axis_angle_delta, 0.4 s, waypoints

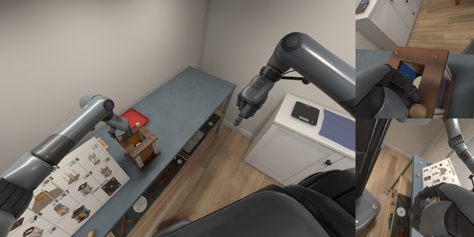R 368 -393 406, -2 -3 -100, -17 98 -3, 0, tips 35 77 94, 30 110 121, 6 40 65, -13 37 60. L 592 104 201, 6 31 -95, 18 93 31, 30, tips 16 -24 123, 26 -70 125, 6 -70 125, -13 -40 65. Base. Camera 123 -27 798, 61 -23 -76, -35 -94 0

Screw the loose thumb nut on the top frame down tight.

right position: 0.0 0.0 0.0; thumb: 0.0 0.0 0.0; index: 0.0 0.0 0.0; middle: 0.0 0.0 0.0; ring: 0.0 0.0 0.0
left position: 0.2 -0.1 0.0; rotation: 0.00 -0.01 1.00 54.1; gripper: 3.0; thumb: 0.0 -0.1 0.0; index: 0.0 0.0 0.0; middle: 0.0 0.0 0.0; ring: 0.0 0.0 0.1
base: 0.0 0.0 0.0
